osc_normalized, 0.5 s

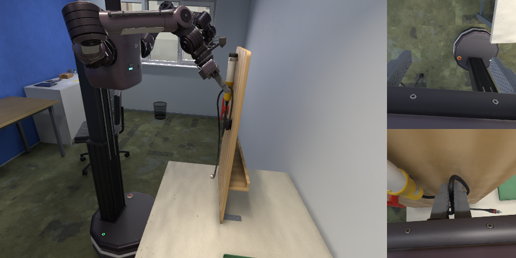R 625 -223 578, 66 8 -75, 12 -99 0, 6. L 465 326 562, 0 0 -100, 0 -100 0, 110. Base. Camera 652 -982 760, -16 89 -43, 98 21 6

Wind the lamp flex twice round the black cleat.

[-0.213, 0.505, -0.445, -0.006, -0.008, 0.015, 0.91, -0.003, -0.002, 0.001, 0.000, 0.000, 0.000, -1.00, 0.000, 0.000, 0.000]
